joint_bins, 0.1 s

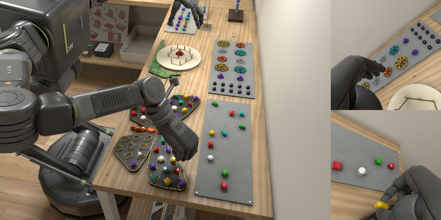R joints 116 58 -118 113 -126 67 -93, 535 -301 835, 1 0 -100, 93 -37 0, 1, tips 15 36 124, 15 60 125, 7 44 67, -10 41 60, -21 41 54. L joints 85 60 -53 130 66 -98 60, 448 230 961, 0 0 -100, -100 0 0, 96, tips 15 12 123, 21 -106 124, 4 -106 125, -13 -107 122, -28 -104 102. Torso joints 192. Base. Camera 583 -776 1467, -15 71 -69, 98 20 0

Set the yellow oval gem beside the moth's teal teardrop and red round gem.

131 122 127 140 132 146 154 0 128 128 128 128 128 128 128 128 128 128 128 128 128 128 128 129 128 128 128 128 127 128 255 128 128 128 128 128 128 128 128 128 128 128 128 128 128 128 127 128 128 128
